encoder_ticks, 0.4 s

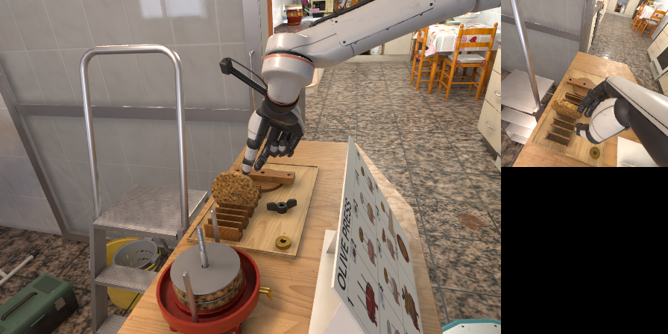R joints -21 36 74 -56 75 109, 782 154 192, 37 21 -90, 7 -98 -20, 25, tips 21 43 177, 34 89 178, 9 89 177, -14 57 94, -30 55 84. Torso joints 557. Base. Camera 481 781 555, 39 -79 -47, -91 -40 -7
1810,2459,2885,1416,2904,3291,25,21,43,177,34,89,178,9,89,177,-14,57,94,-30,55,84,557,0,0,2048

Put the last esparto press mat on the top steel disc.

1808,2516,2889,1263,2881,3370,25,21,43,177,34,90,178,9,89,177,-14,58,94,-30,55,85,557,0,0,2048
